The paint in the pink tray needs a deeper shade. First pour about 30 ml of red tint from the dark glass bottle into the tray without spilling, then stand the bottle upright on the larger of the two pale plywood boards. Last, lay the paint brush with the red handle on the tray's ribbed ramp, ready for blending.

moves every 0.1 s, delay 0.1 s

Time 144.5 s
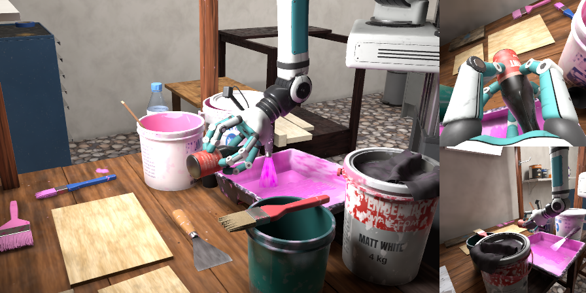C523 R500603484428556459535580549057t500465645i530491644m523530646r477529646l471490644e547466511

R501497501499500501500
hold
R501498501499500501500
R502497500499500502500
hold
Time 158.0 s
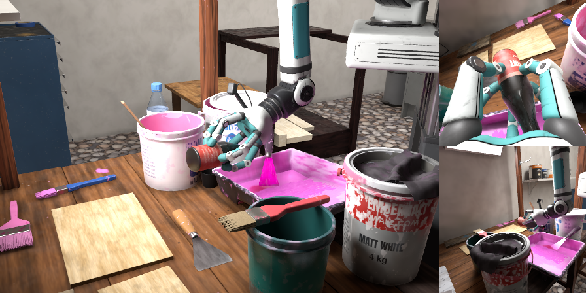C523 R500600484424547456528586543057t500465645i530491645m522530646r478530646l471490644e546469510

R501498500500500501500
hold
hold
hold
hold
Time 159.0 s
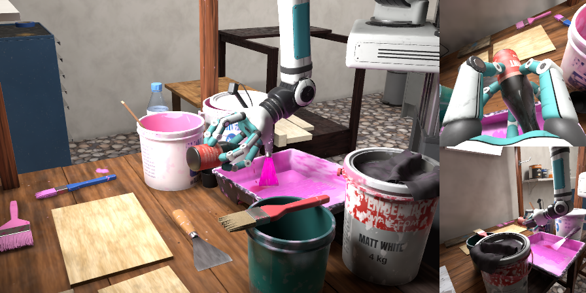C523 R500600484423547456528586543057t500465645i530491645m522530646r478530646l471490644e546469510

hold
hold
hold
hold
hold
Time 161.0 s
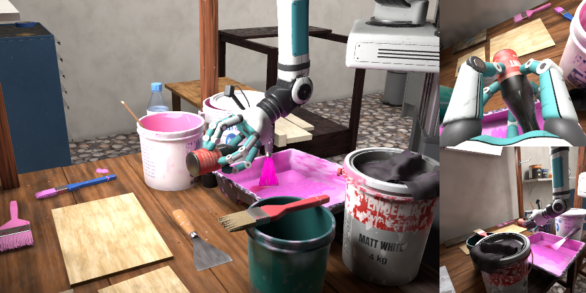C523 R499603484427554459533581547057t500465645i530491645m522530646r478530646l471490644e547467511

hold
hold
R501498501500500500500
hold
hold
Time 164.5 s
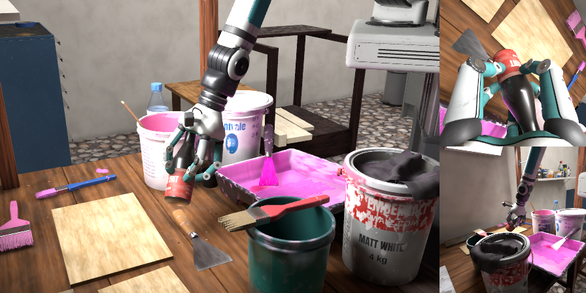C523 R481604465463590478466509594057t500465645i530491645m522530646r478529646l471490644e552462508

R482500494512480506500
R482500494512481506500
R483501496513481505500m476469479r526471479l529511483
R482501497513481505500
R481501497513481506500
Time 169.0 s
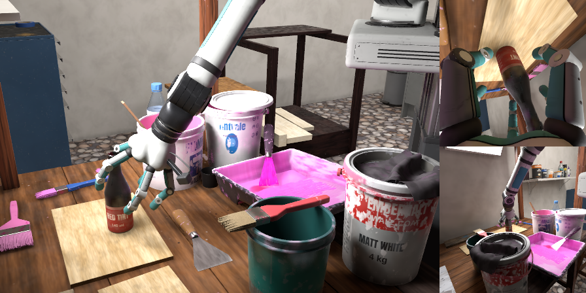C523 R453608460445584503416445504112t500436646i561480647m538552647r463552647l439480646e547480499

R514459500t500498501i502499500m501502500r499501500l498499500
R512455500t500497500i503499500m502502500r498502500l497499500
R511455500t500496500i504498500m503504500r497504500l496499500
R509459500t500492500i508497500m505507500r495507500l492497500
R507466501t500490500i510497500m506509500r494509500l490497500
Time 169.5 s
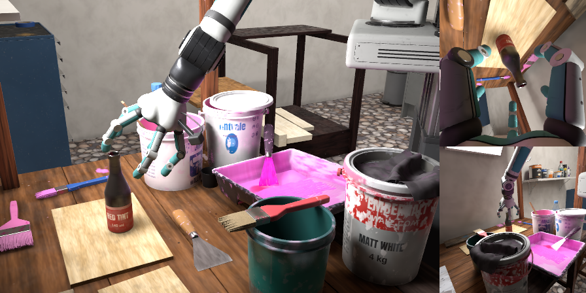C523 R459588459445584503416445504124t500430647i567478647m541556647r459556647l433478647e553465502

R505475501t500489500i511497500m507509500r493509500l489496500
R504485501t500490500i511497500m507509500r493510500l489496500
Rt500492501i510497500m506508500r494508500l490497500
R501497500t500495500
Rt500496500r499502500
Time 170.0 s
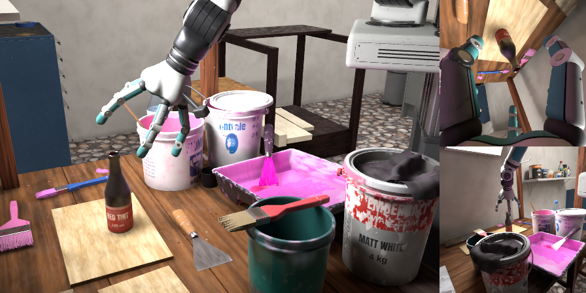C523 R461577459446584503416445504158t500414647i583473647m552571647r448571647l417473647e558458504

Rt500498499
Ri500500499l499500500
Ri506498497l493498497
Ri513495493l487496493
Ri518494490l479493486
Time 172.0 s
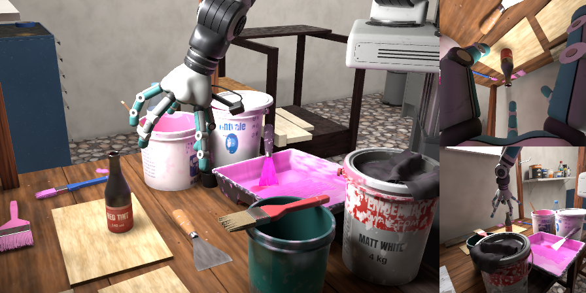C523 R476578450459591501418463457121t500429647i613464629m540555646r460554646l388463629e562456502

R529500484506477493500t500508500m493490500r507490500
R529499484506476492500t500508500m493490500r507490500
R529499484505476493500t500508500m493491500r507490500
R529498484504476493500t500508500m493491500r507490500
R530498484503475493500t500509500m493490500r507490500
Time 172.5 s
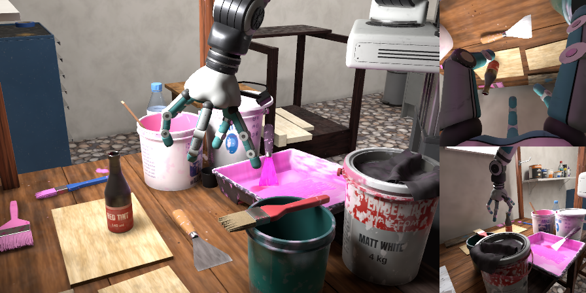C523 R492579441471596496442479422091t500440647i613464629m529541647r470541647l388463629e566454499

R531498483502475493500t500510500m493490500r507490500
R531498483501475494500t500510500m493490500r507491500
R531497483500474494500t500511500m493491500r507491500
R531495483499474494500t500511500m494492500r506492500
R531495483498474495500t500511500m497496500r503496500
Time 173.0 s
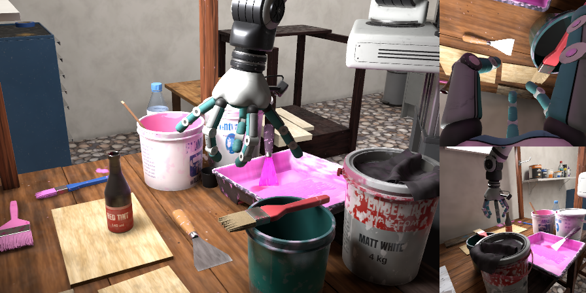C523 R510578431488599489487487402055t500457647i613464629m518526647r481526647l388463629e571451497

R531495482497474495500t500511500m498496500r502496500
R531495483496475495500t500511500m499498500r501498500
R529495484496476496500t500503499i499500501m497496499r503496499
R526498486496478497500t500510495i495501504m493491495r507491495l503501503
R520504489496483498500t500502500i499500500m499500500r501500500l499500500
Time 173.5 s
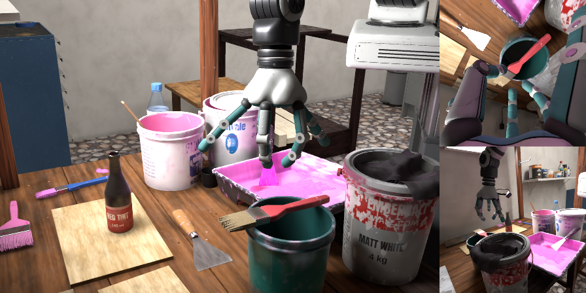C523 R525576422501598482527482405038t500471647i613464629m515521647r484521647l388463629e574450496

R515510493497489499500t500504499i499500500m499499499r501499499l500500501
R508514497498494499500t500507498i497501503m497496498r503496498l504502504
R503515499t500499501i502499498m503503501r498503501l500500499
R501512501t500499501i501500499m501501501r499501501l499500499
R501508501t500496503i503499497m504505503r496505503
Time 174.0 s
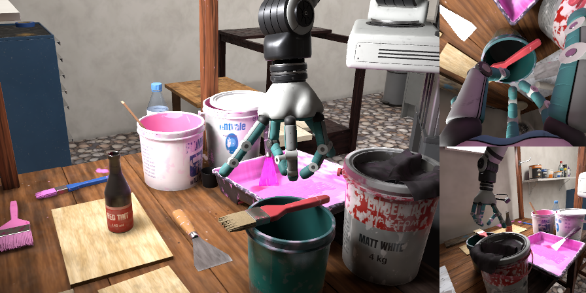C523 R532583418507597478544477413027t500477645i610464631m512517644r488517645l391465633e574454493

R501504501
Rt500499501l496499496
hold
hold
hold
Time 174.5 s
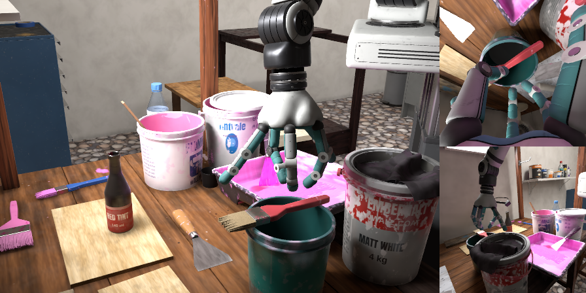C523 R532585418507597478544477413035t500474647i613463629m515521647r485521647l389464631e573455492

hold
R500499502
hold
R500499501
hold
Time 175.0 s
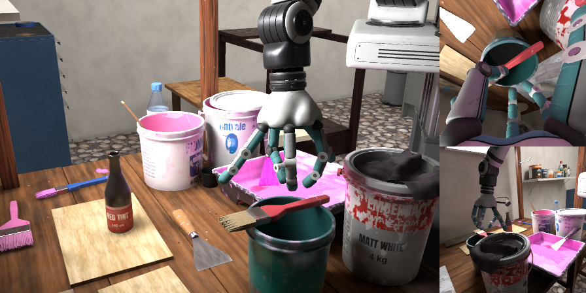C523 R532585418507597478544477413035t500474647i613463629m515521647r485521647l390464631e573454492

hold
R501502501
R500506501
R500511500
R500515500t500502500m499499500r501499500l498499498
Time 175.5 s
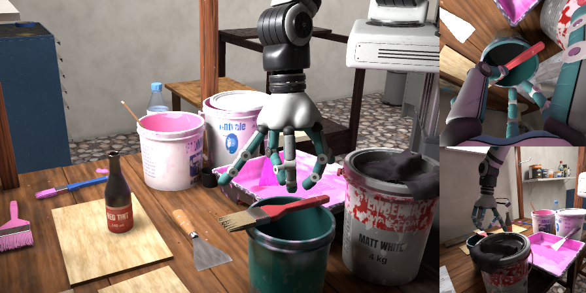C523 R532586418507597478544477413035t500474647i613463629m515521647r485521647l390464631e573455492

R500518500t500503499i499500501m498497499r502497499
R500518500500500501500t500501500i501500500m499499500r501499500
R501514501l497499497
R501510501
R501506501
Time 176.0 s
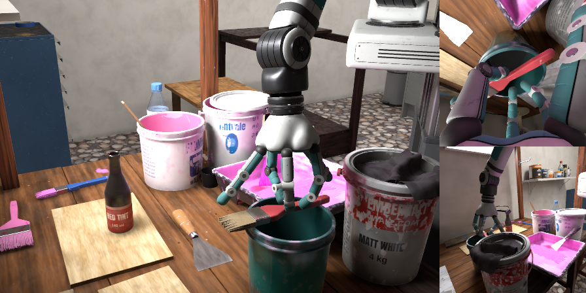C523 R531595418507597479544478413032t500476646i613463629m514519647r486519647l389464631e571461489

R501503501
R501501501
hold
Rt500502500m499498500r501498500l498499498
Rt500505500m497496500r503496500
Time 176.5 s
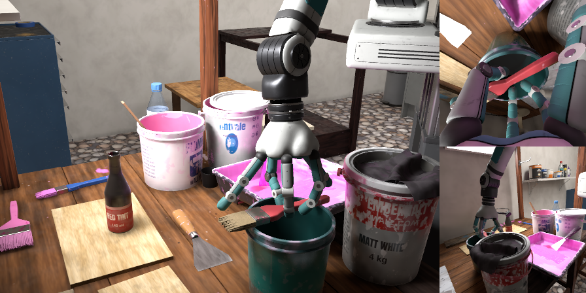C523 R532597418507597478544478413032t500476647i613463629m514519647r486519647l389464631e570462488

Rt500505500m497496500r503496500
Rt500505500m497495500r503495500
Rt500505500m497495500r503495500
Rt500505500m497495500r503495500
Rt500500499m496495500r501499500
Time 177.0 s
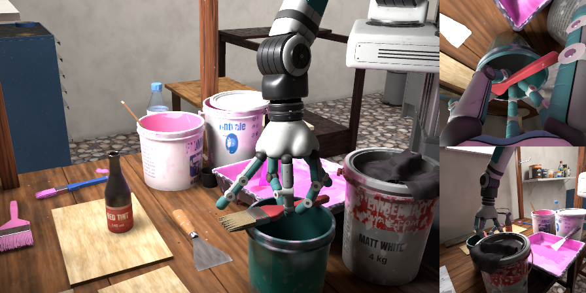C523 R532597418507597478544478413020t500482647i613463629m511514647r489515647l387463629e570462488

Rt500502499i499500501m499498499r501497499
Rt500508496i498501502m496495496r504493496l501501501
Rt500514493i495501504m495492493r506490493l504502504
Rt500517491i494502506m493489492r507488492l507502506
Ri494502505m495489493r505490494l508502507
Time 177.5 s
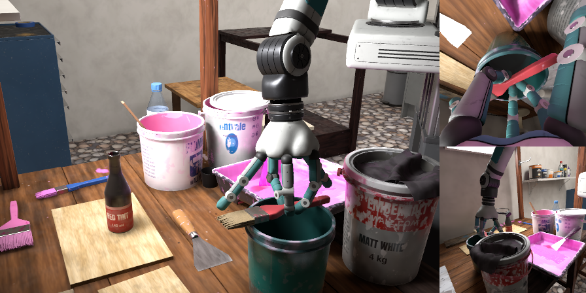C523 R531597418507597478544478413013t500484646i610464632m507512646r493511646l390465632e570462488

Ri494502505l507502506
Ri494502505m496489494l506502505
Ri494502505r504490495
Rt500515491i494502504m496488494
R501496501i497501502r503490495l502501501
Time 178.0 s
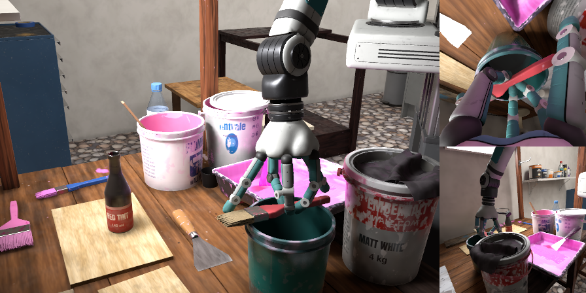C523 R531597418507597478544478413012t500484646i602467639m507512646r493511646l399467639e570462488

R501491501
R500482501i497501502m497488494
R500473500l504501502
R500463500500501500500l505502503
R501457502500502499500
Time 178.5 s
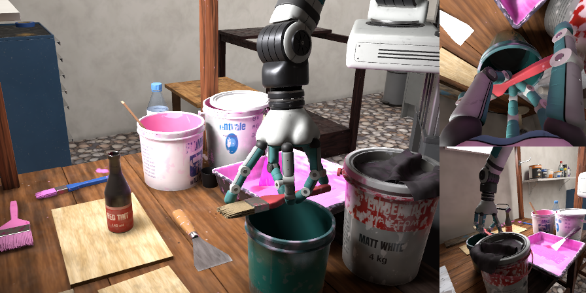C523 R531590418507597478544478413012t500484646i597468641m507511646r493511646l401468640e572458490

R500460504500506499500r502490495l505502503
R500468506500511499500m498487494
R499479509500516498500
R499488511499520497500
R499494513499523496500
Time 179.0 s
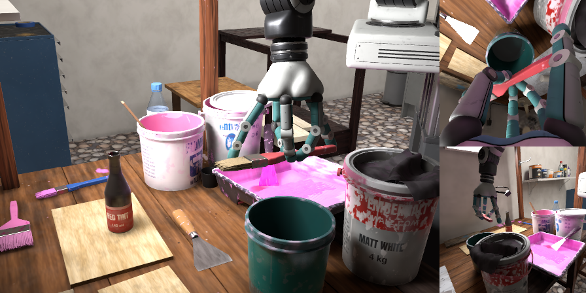C523 R531573420505597477529477407012t500484646i596469642m508511646r493511646l407470644e577447498

R500497514500524495500
R500498515500525496500m498487493r501490495
R501499516500525496500
R502500517499525495500
R503502517499524495500
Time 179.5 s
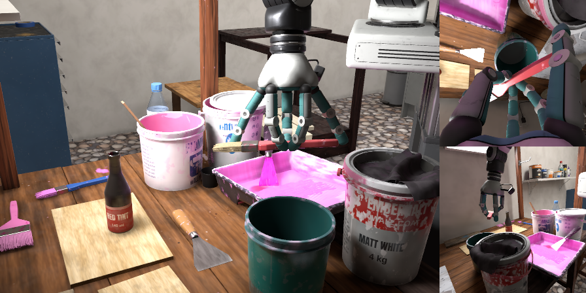C523 R530571427502597475483476404012t500484647i596469642m508510646r493511646l408470644e578443502

R503504518500524495500m499487494r500490496
R504505518501524495500
R504507519501525495500
R505509520500525495500
R506511521501524494500t500516490r499490496l501500500
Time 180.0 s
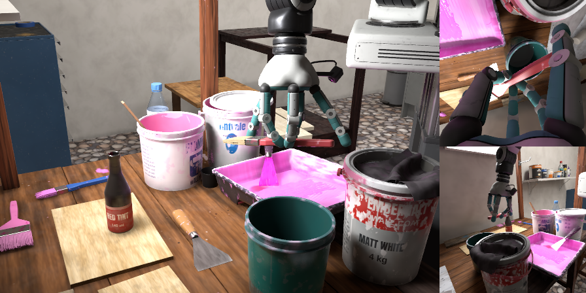C523 R532574436499597475440479423012t500484647i596469642m508510646r494511646l408470644e579440506

R507512521501524494500
R507514521502524494500
R507515522502524495500m500487494r498490496l502501501
R508517522502524495500
R510519523502524494500
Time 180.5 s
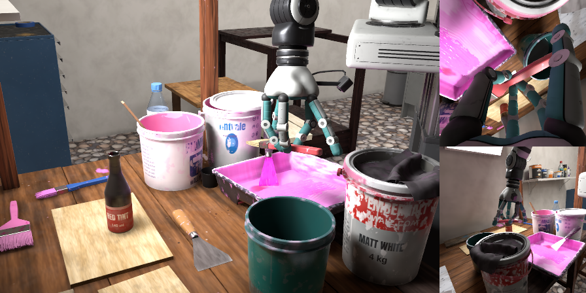C523 R535581447499597478410489457012t500484647i596469642m508510646r493511646l409470644e578440508

R510520524503524494500
R510521524503524494500
R511522524504524494500
R513523525504525494500t501517490r497490496
R513523525504525495500
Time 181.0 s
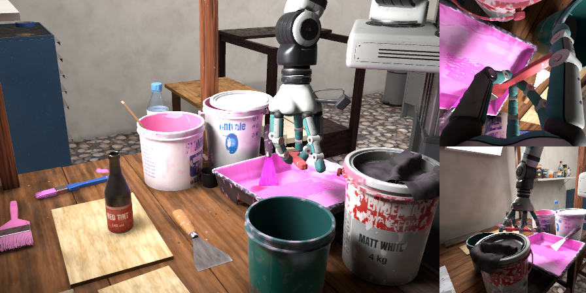C523 R540594461501599484400502506012t500484647i596469642m508510646r493511646l410471645e574443506

R514524526505524495500
R513524524505522496500
R513525522504520496500m500487494r496490497
R511524517503515497500
R508522513503511498500
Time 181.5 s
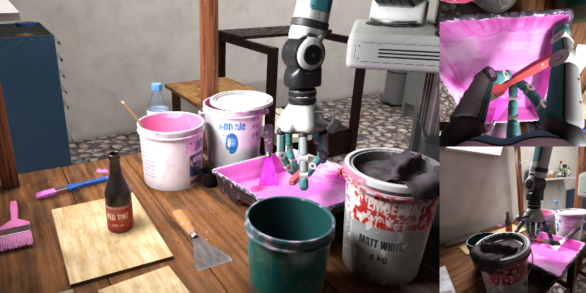C523 R547607473504599490411508544012t500484647i596469642m508510646r493511646l410471645e569448503

R505516508502506499500
R502511504
R501505502
Rt501518489m501487494r495490497
hold
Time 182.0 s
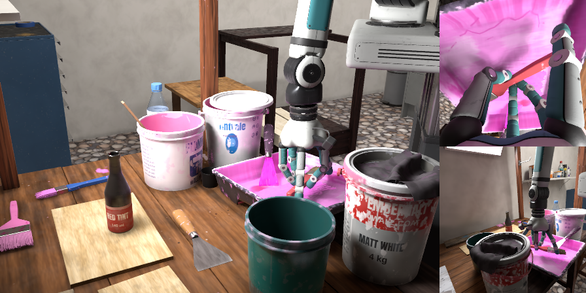C523 R549615476505600493416508553012t500484647i596469642m508510646r493511646l410471645e565454500

hold
R501502500500501500500
R501505500
R501508500499500500500
R501510501499500500500
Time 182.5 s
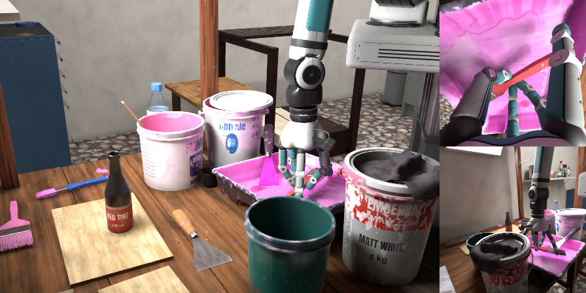C523 R549616476505600493416508554012t500484647i596469642m508510646r493511646l410471645e565455499

R500512502
R501511501
R501509501
R501506500
R501503501
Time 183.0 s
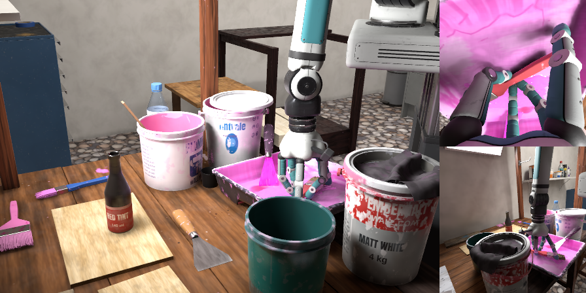C523 R548622476505600492416508554012t500484647i596469642m508510646r493511646l410471645e562460497

R501501501
hold
hold
Rt501509495m500494498r499496499
Rt500501500m500499500r500499500
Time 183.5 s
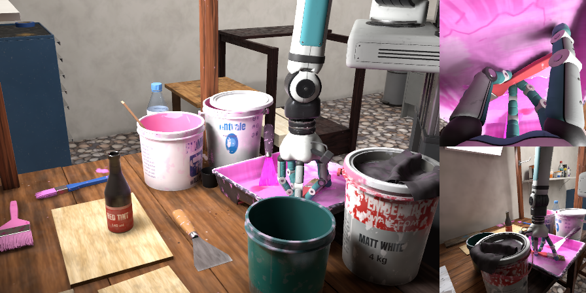C523 R548623476505600492416509554012t500484646i596469642m508510646r493511646l410471645e561461497

Rt500499500m501500500r499500500
Rt500499500m501500500r499500500
Rt500499500m501500499r498500499
Rt500498500m501500499r498500499
Rt500495500m503502499r496503499
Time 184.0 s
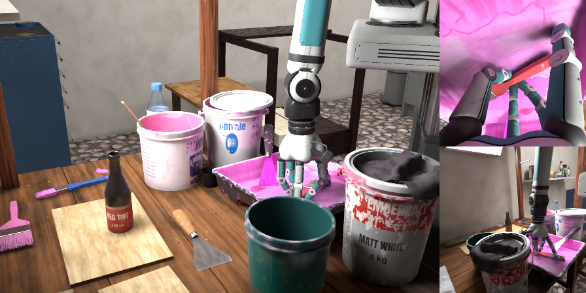C523 R548623476505600492416509554015t500483646i596469642m509512647r493513646l410471645e561461497

Rt500494500m503503499r496503500
Rt500494500r496503500
Rt500495501m501501500r499501500
R501499501t500492501i507498495m503504501r497504501l489496494
R501497501t500489501i512496491m505507501r495507501l485495491
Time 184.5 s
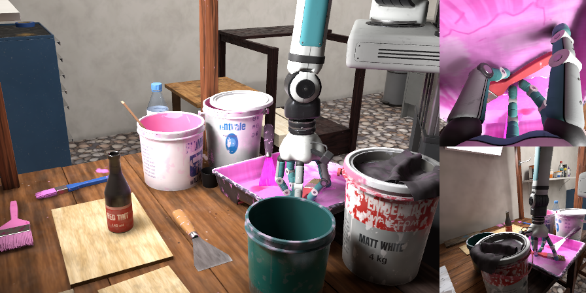C523 R548623476505600492416509554024t500478645i596469642m512515645r489516646l410471645e561461497

R501492501t500485501i512496490m506510501r493509501l486495491
R501485501i510497492m507511501r493510500l489497492
R501475500499500501500t500501500i507498494m502504500r498503500l490497492
R501464500t500502500m502503500r498503500l492498493
R501453501499501503500t500499500i502499498m503504500r497504500
